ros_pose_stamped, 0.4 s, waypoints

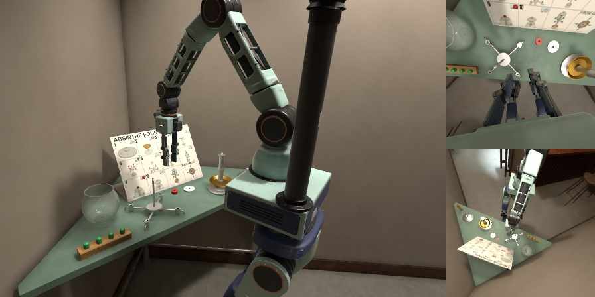R 483 -27 229, 0 0 -100, 9 -100 0, 40. Base. Camera -226 707 658, 50 -80 -35, -84 -54 5
pose: {position: {x: 0.4827, y: -0.0266, z: 0.2293}, orientation: {x: 0.999, y: 0.044, z: 0.001, w: 0.002}}
gripper: {position: 0.0401}
base: {forward: 0.0000, left: 0.0000, turn_left: 0.000}

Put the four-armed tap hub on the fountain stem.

pose: {position: {x: 0.4955, y: 0.0177, z: 0.2263}, orientation: {x: 0.948, y: 0.317, z: 0.000, w: 0.003}}
base: {forward: -0.0001, left: 0.0000, turn_left: 0.000}
